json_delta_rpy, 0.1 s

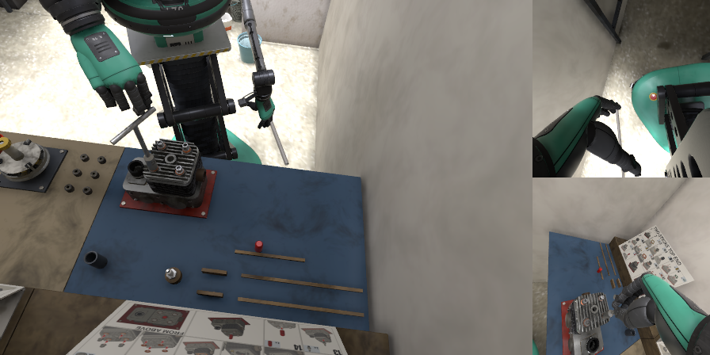R 389 -110 1108, 0 -1 -100, 93 38 0, 0, tips 16 42 124, 24 51 125, 5 49 124, -10 42 60, -21 41 54. L 73 213 635, -59 -27 -76, -63 -43 65, 96, tips 15 12 123, 21 -106 124, 4 -106 125, -13 -107 122, -28 -104 102. Base. Camera 811 -30 1522, -44 20 -87, 31 95 6

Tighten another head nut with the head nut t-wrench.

{"right": {"position": {"x": 0.6, "y": -2.4, "z": 6.0}, "rotation": {"roll": 0.1, "pitch": 0.1, "yaw": 1.0}, "grip": 0.16, "thumb": {"thumb_x": 0.1, "thumb_y": -6.4, "thumb_z": 0.3}, "index": {"index_x": 0.5, "index_y": 5.8, "index_z": 0.0}, "middle": {"middle_x": 0.0, "middle_y": 5.7, "middle_z": 0.0}, "ring": {"ring_x": 0.0, "ring_y": 0.5, "ring_z": 1.0}, "little": {"little_x": 0.5, "little_y": -0.6, "little_z": 1.2}}}
